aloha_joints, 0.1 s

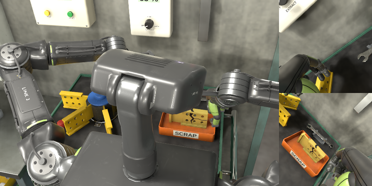R joints 114 51 -84 139 82 -84 75, 357 -120 1142, 1 1 -100, 97 26 1, 14, tips 17 26 107, 18 68 108, 6 43 74, -10 41 66, -21 39 59. L joints 124 44 -116 108 76 -66 71, 531 183 1119, 2 1 -100, -100 -6 -2, 42, tips 15 -18 125, 24 -76 125, 7 -75 125, -10 -40 66, -21 -40 59. Torso joints 459. Base. Camera -322 -124 1762, 75 25 -62, 27 -96 -6
[2.163, 0.761, -2.018, 1.884, 1.330, -1.156, 1.233, 0.44, 0.015, -0.018, 0.125, 0.024, -0.076, 0.125, 0.007, -0.075, 0.125, -0.010, -0.040, 0.066, -0.021, -0.040, 0.059, 1.987, 0.892, -1.472, 2.422, 1.431, -1.466, 1.313, 0.15, 0.017, 0.026, 0.107, 0.018, 0.068, 0.108, 0.006, 0.043, 0.074, -0.010, 0.041, 0.066, -0.021, 0.039, 0.059, 0.459, 0.000, 0.000, 0.000]

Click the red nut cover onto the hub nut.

[2.199, 0.949, -2.024, 1.987, 1.330, -1.159, 1.103, 0.44, 0.015, -0.019, 0.125, 0.024, -0.076, 0.125, 0.007, -0.075, 0.125, -0.010, -0.040, 0.066, -0.021, -0.040, 0.059, 1.987, 0.890, -1.472, 2.422, 1.430, -1.467, 1.313, 0.15, 0.017, 0.026, 0.107, 0.018, 0.068, 0.108, 0.007, 0.043, 0.074, -0.010, 0.040, 0.066, -0.021, 0.040, 0.059, 0.459, 0.000, 0.000, -0.001]
